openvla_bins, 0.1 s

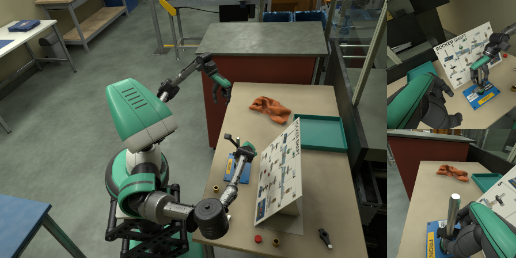R 216 122 1286, -25 44 86, 69 -54 48, 14, tips 14 26 124, 15 66 125, 7 45 63, -10 43 56, -22 42 51. L 136 -131 1302, -2 92 39, -91 -18 37, 23, tips 15 -20 124, 15 -73 126, 6 -43 74, -10 -40 66, -21 -40 60. Base. Camera 1922, -12 -74 -66

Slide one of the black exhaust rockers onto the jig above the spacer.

128 128 128 128 128 129 41 128 128 128 128 129 128 128 128 128 128 128 128 128 128 128 128 128 128 128 128 128 62 128 128 128 128 128 128 128 128 128 128 128 128 128 128 128 128 128 128
